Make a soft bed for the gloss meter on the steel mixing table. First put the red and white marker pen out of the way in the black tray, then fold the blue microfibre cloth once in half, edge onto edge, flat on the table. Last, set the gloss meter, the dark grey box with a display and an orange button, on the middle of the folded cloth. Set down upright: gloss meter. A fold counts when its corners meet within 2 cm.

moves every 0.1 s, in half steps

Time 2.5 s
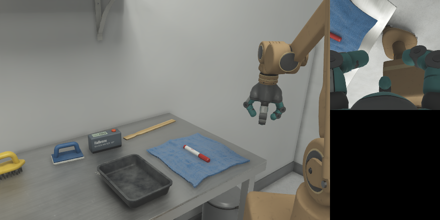C521 R581596480500600500567500425053t500464611i532519612m468519612e579487391

R449520520500462500500t500504498i496498497m504498497
R451520519501462502500t500502498i497498498m503498498
R451522517501462502500t500505497i493496496m507496496
R451520517500462500500t500501500i499499500m501499500
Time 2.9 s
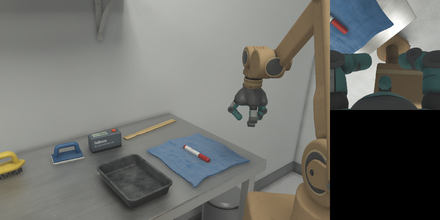C521 R570601484500600500585500447043t500468609i528516609m472516609e576489397

R451520517500462500500t500499501
R451520517500464500500i502501501m498501501
R451520519501462502500
R451520519501462502500
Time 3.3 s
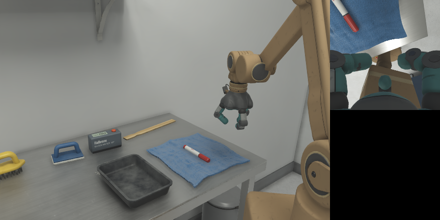C521 R559605488500600500596500473043t500468609i528516609m472516609e572493403

R449520518500462500500
R449520518500462500500
R451522517500462500500
R453522517501462502500
